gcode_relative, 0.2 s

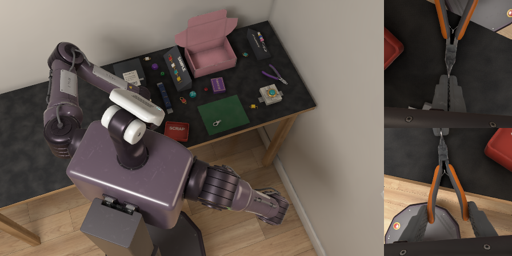R 269 25 6, 28 41 -87, 83 -56 0, 56. L 343 135 17, -1 0 -100, -83 55 0, 1. Base. Camera -263 -248 1521, 43 13 -90, 33 -95 2

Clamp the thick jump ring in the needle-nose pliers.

T1 G91 G1 X0.4 Y0.7 Z3.6 A0.0 B0.0 C0.0 S46.6
T2 G91 G1 X0.3 Y0.8 Z3.4 A0.0 B0.0 C0.0 S0.5
